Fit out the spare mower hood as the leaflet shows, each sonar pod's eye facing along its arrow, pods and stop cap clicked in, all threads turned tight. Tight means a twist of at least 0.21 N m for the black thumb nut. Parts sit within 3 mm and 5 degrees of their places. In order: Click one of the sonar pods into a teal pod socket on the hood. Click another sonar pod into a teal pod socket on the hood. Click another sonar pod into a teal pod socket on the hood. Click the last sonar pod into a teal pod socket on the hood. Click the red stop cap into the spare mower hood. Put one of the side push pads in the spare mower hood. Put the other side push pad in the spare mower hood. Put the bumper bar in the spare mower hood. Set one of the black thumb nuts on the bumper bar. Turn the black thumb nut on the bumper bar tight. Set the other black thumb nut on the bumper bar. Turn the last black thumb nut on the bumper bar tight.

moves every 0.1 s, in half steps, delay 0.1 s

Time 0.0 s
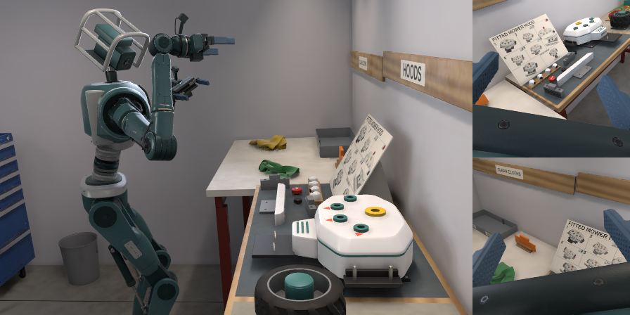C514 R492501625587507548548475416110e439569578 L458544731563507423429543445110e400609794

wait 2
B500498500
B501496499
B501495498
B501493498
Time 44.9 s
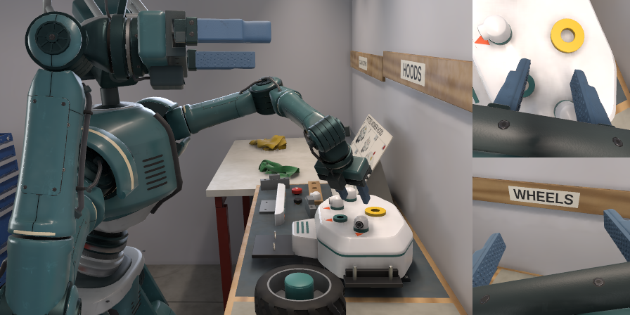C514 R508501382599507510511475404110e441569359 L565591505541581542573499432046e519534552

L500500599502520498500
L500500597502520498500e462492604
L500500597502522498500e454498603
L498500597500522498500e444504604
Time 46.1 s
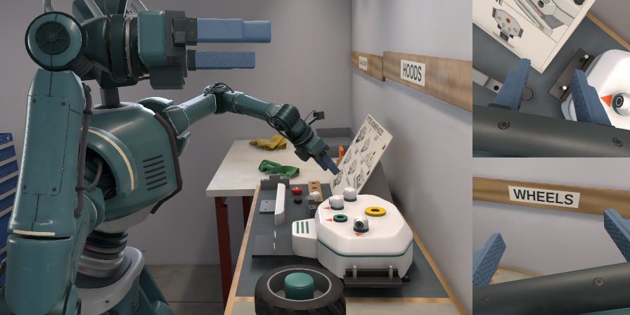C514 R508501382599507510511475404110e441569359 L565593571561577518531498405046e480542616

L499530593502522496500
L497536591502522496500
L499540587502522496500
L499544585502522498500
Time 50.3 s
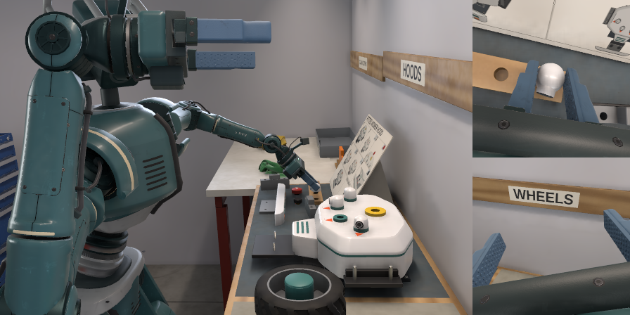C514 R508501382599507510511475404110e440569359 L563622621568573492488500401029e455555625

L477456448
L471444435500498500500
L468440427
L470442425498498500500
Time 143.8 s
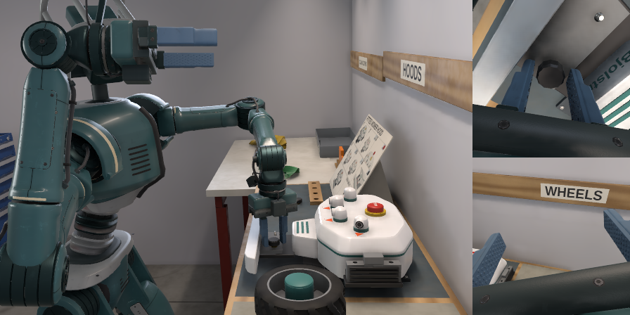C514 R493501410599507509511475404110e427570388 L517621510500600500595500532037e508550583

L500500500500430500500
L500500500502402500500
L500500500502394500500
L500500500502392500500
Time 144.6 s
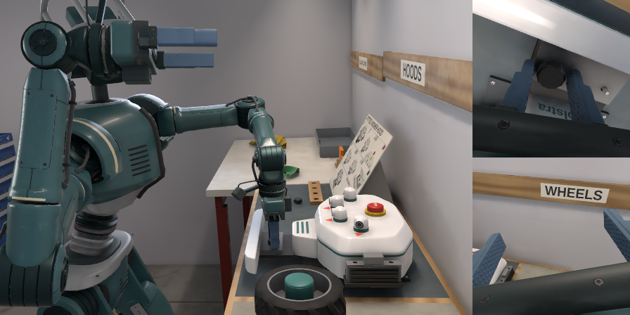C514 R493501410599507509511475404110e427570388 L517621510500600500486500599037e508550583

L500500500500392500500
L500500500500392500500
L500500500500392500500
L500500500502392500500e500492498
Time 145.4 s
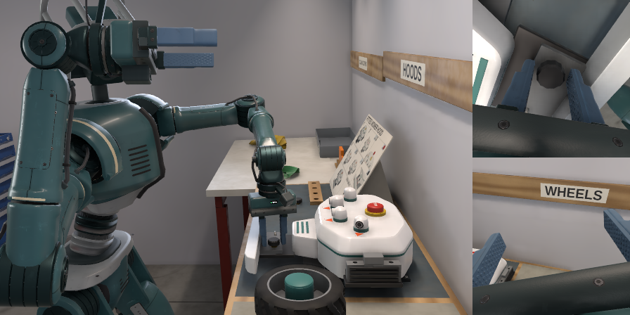C514 R493501410599507509511475404110e427570388 L517621510500600500403500477037e508549583

L500500500502392502500
L500500500502392500500e500494498
L500500500502392500500
L500500500500392500500
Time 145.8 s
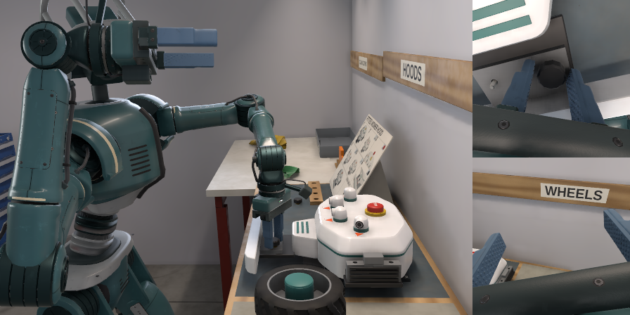C514 R493501410599507509511475404110e427570388 L517621510500600500451500413037e508548583

L500500500500392500500
L500500500502392500500e500490496
L500500500502392500500
L500500500502392500500
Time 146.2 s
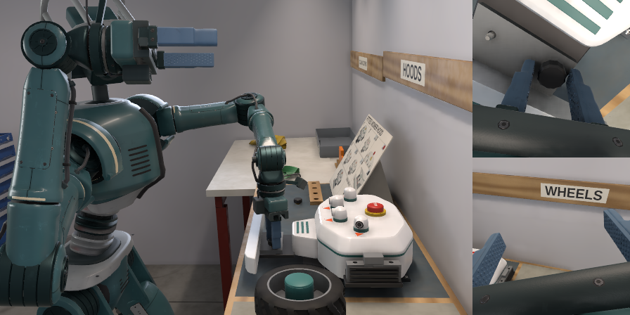C514 R493501410599507509511475404110e426570388 L517621510501600500532500405037e508547583

L500500500500392502500
L500500500500394500500
L500500500502400500500
L500500500502426500500
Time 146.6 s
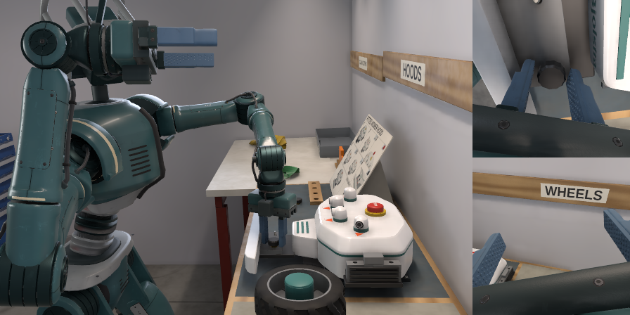C514 R493501410599507509511475404110e426569388 L517621510501600500591499457037e508546583

L500500500500466500500
L500500500500492500500
hold
hold
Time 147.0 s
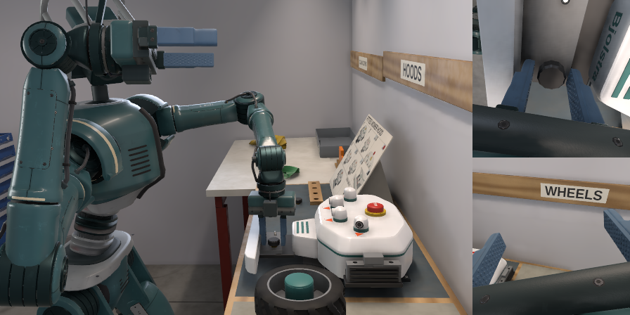C514 R493501410599507509511475404110e426569388 L517621510501600500598499481037e508546582

L500500500500500500463
hold
hold
hold
hold
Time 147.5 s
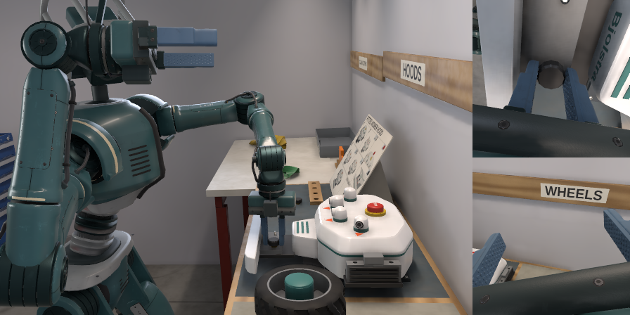C514 R493501410599507509511475404110e426570388 L517621510501600500598499481028e508546582

hold
L500500500500526502500
L500500500500570500500
L500500500498598500500e500500500
L500500500498606500500
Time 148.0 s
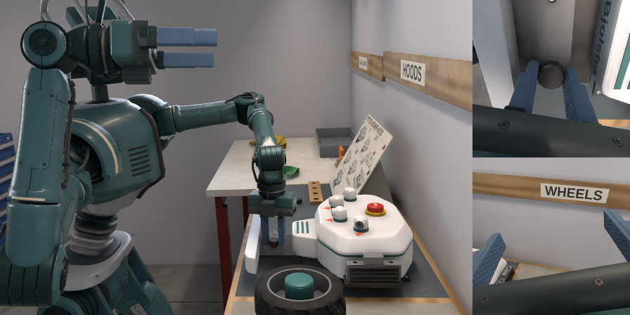C514 R493501410599507509511475404110e426570388 L517621510501600500590500457028e508547582

L500500500498608500500
L500500500498610500500
L500500500498608500500
L500500500498608500500
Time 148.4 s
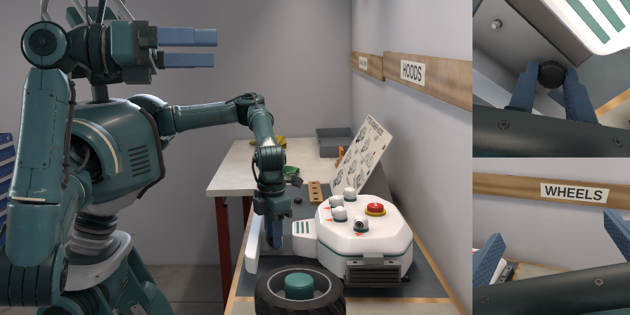C514 R493501410599507509511475404110e426570388 L517621510501600501530500405028e508547582

L500500500498608502500
L500500500496608502500e500502502
L500500500496608500500
L500500500496608500500
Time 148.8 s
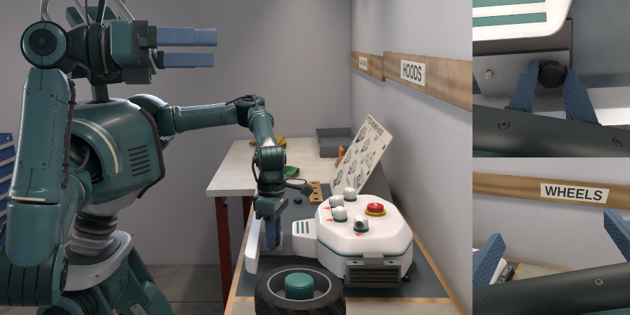C514 R493501410599507509511475404110e426569388 L517621510500600501450501413028e508548582

L500500500496608502500
L500500500498610502500
L500500500498610502500
L500500500496608502500e500502502
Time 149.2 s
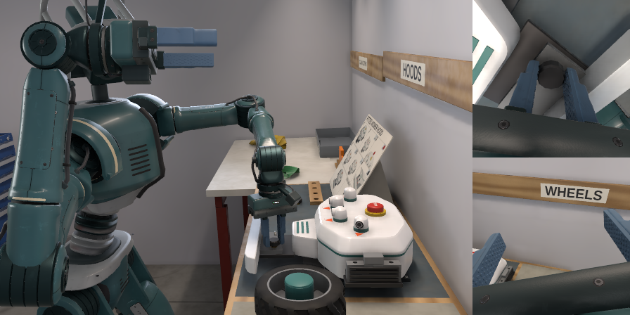C514 R493501410599507509511475404110e427570388 L517621510501600501402501478028e508549583

L500500500496608502500
L500500500498608502500
L500500500498608502500
L500502500498608502500
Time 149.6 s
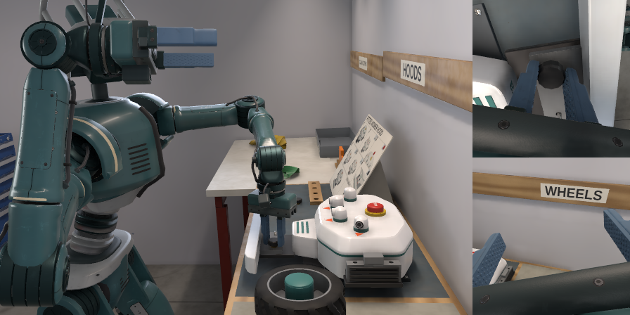C514 R493501410599507509511475404110e427570389 L517621510501600500418501557028e508550583

L500502500498608500500
L500502500498608500500
L500502500498604500500e500498498
L500502500498596500500
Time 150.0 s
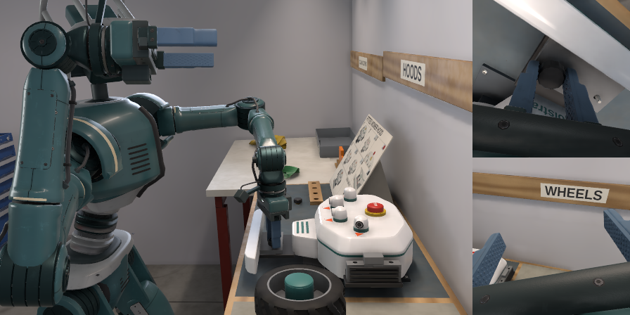C514 R493501410599507509511475404110e427570389 L517621510500600500486500599028e508551583

L500500500498572500500
L498500500500536500500
hold
hold
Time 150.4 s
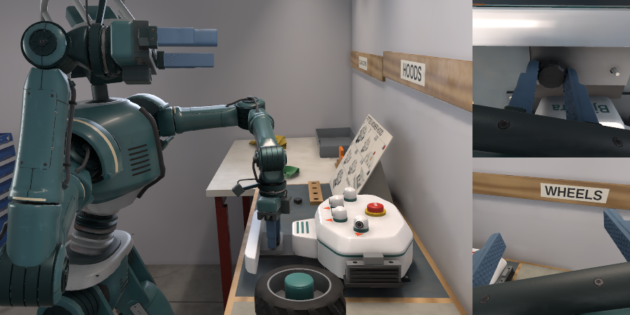C514 R493501410599507509511475404110e427570388 L517621510500600500534500594028e508550583

L498500500500504500510
hold
L498500500500504500500
hold
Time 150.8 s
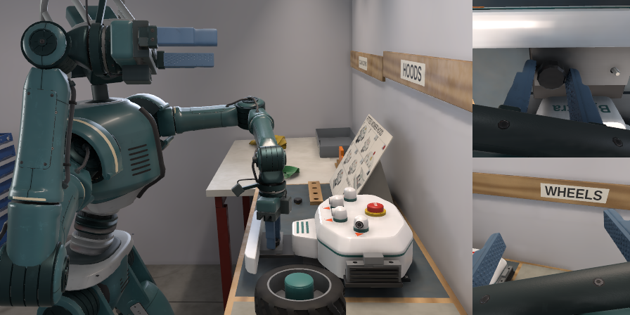C514 R493501410599507509511475404110e427570388 L517621510500600500535500594038e508550583

L502498500
L502486500
L500472502500500500508
L501454508500498500500
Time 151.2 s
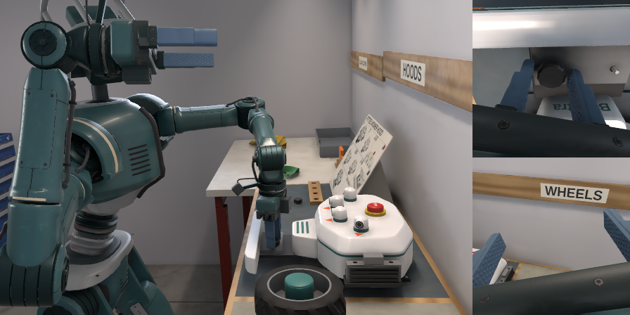C514 R493501410599507509511475404110e427570388 L517620510500600500536500593038e508550583

L506444519500492500500
L515456549500480500500
L522476576500470500500
L523484590500464500500
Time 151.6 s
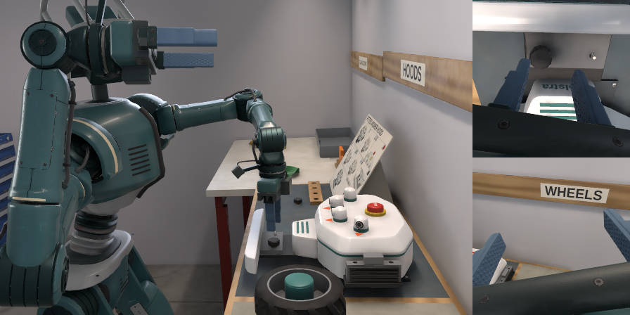C514 R493501410599507509511475404110e427570388 L518610516500600500529500596046e507545590

L523486592500464500500
L523488592502464502500e469486575
L525490592502464502500
L525490590500466500500
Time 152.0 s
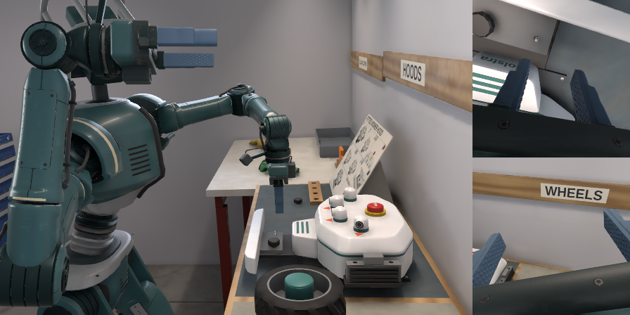C514 R493501410599507509511475404110e427570388 L523607536500600500502500600046e501542608

L523492590500466500500
L525494590502464500500
L525498590502464500500
L525500592502464500500
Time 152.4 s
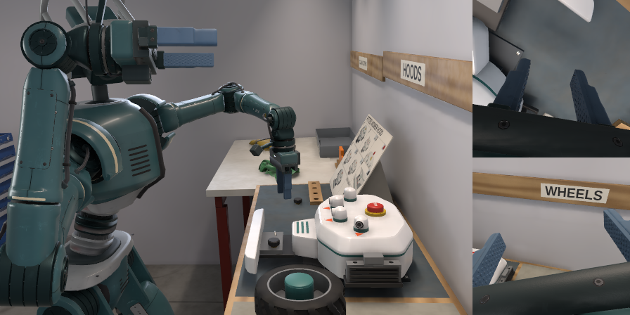C514 R493501410599507509511475404110e426570388 L529605556500600500475500597046e493543622

L525504592500466500500
L525508588500466500500e464504538
L523514588502464500500e467502531
L523520586502464500500
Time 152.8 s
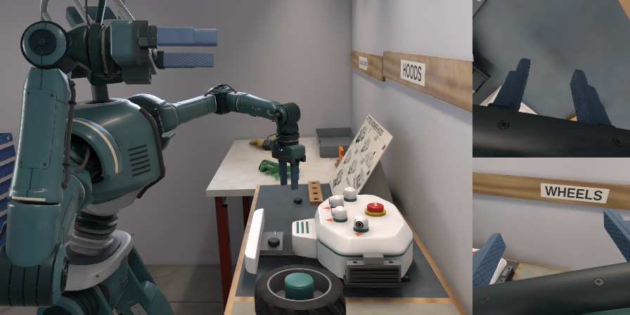C514 R493501410599507509511475404110e427570388 L535606577500600499450501586046e484544632

L523524584500464500500
L523530584500466500500
L522534582502466500500
L522540582502464500500
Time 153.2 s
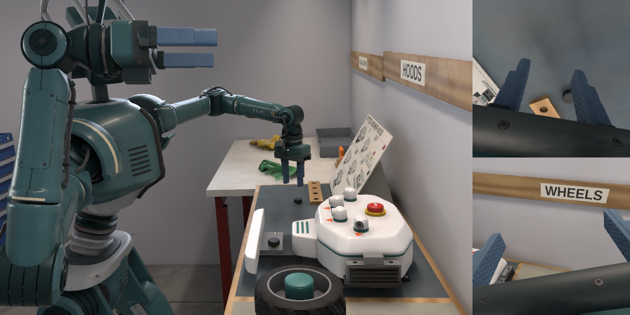C514 R493501410599507509511475404110e426570388 L540611596500600499428500569046e478547638

L522544580500464500500
L520546574500468500500
L519546564502472498500
L513538545502480498500
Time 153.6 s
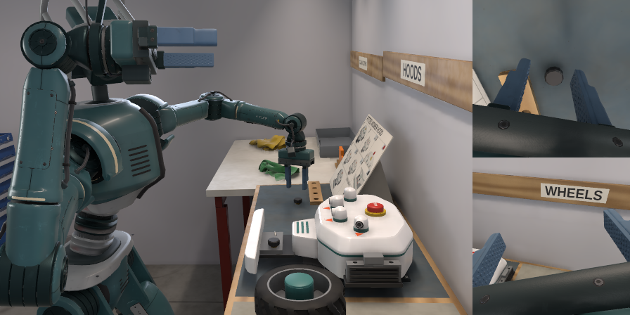C514 R493501410599507509511475404110e426570388 L545620613499600499412500548046e476551640

L506528523500488500500
L503514510
hold
hold
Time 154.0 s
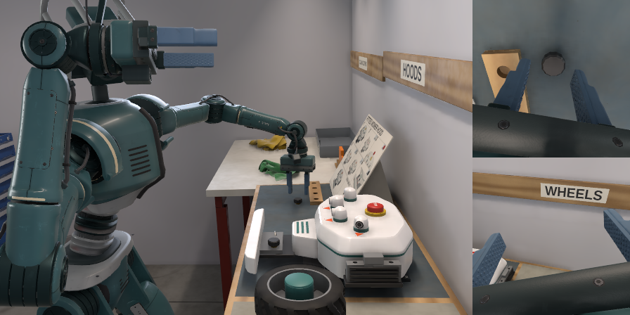C514 R493501410599507509511475404110e426570388 L546627620500600500408500538046e476553640

hold
hold
hold
L500500498
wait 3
L500502500500492500500
L500506502502484500500
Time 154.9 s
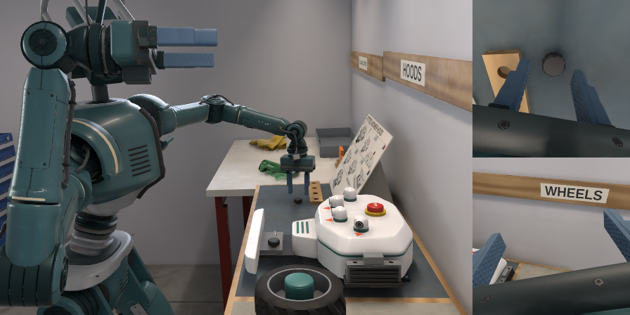C514 R493501410599507509511475404110e426570388 L546627620500600500408500538046e476553640

L498514504502476500500e502498500
L496520504500470500500e500498500
L498526504500476500500
L498530502500484500500
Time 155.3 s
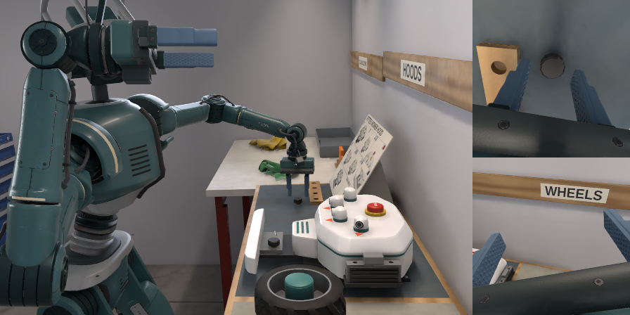C514 R493501410599507509511475404110e426570388 L546629621500600500402500522046e476553639

L498522500
L500512500500498500500
hold
hold
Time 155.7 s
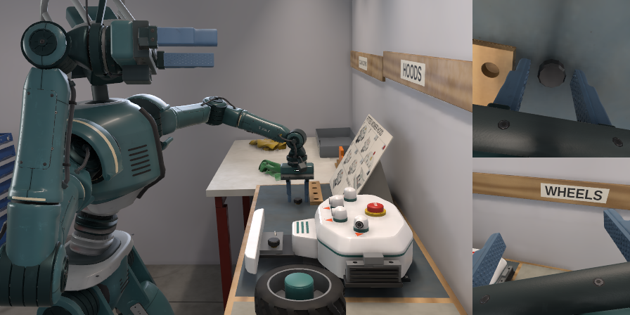C514 R493501410599507509511475404110e426570388 L546634621500600500401500514046e477555639

L500500500500500500460
L500500500500500500460
L500500500500500500460
L500500500500500500465
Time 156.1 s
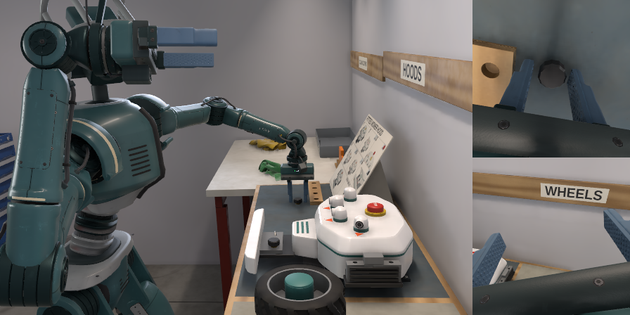C514 R493501410599507509511475404110e426570388 L546634621500600500401500514035e477555639

hold
hold
hold
L500496500
L500490500
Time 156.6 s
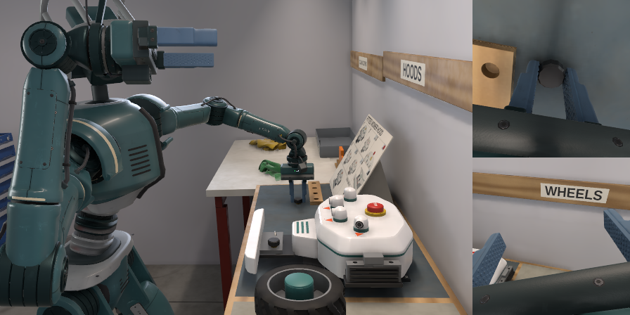C514 R493501410599507509511475404110e426570388 L546634621500600500401500514028e477555639

L500478500
L500470500
L500472500
L500476500
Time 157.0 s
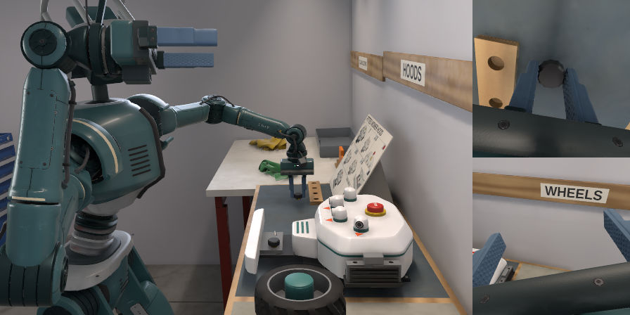C514 R493501410599507509511475404110e426570388 L546629621500600500401500514028e476553639

L500486500
hold
hold
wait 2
L495498486500492500500
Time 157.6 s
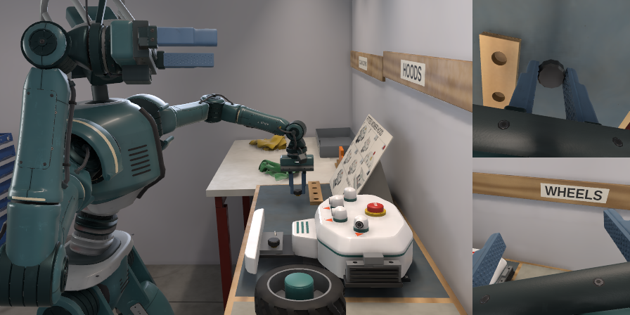C514 R493501410599507509511475404110e426570388 L546627621500600500401500514028e476552640

L489494469500484500500
L485490453500474500500
L480488440500466500500
L477488434500464500500
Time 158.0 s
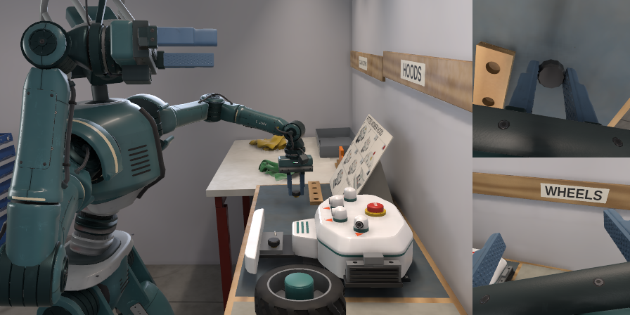C514 R493501410599507509511475404110e426570388 L543625613500600500400500499028e475552640

L477488436500464502500
L477488436500462502500e511488491
L477486434500462500500
L477486434498462500500
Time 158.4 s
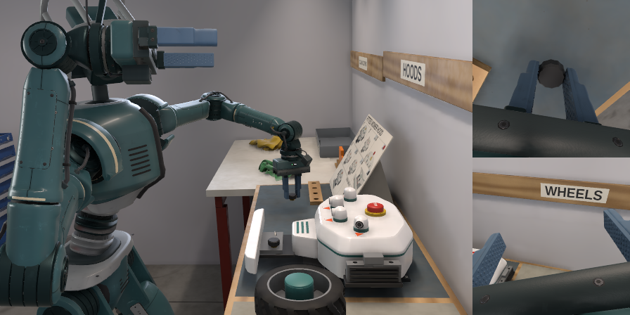C514 R493501410599507509511475404110e426570388 L538623599500600501404500471028e477550639

L477488434498462502500
L479488434500464502500
L479486434500464500500
L477486436500462500500
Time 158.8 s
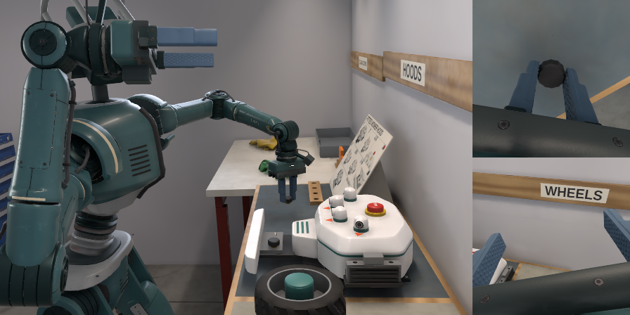C514 R493501410599507509511475404110e426570388 L533620584500600500416500445028e480549636

L477488436500462500500
L477488436500462500500e527484471
L477488436500462500500e527484471
L477486434500462502500
